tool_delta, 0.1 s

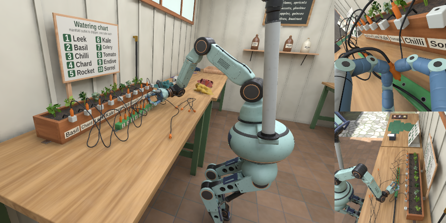R -112 337 1123, -83 13 -54, -19 85 49, 7, tips 0 -10 131, 12 9 133, -9 0 131. Base. Camera 418, 2 35 94, 100 -6 0

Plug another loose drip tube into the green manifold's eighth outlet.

R498503500500500500493t500504498i489492493m509500495
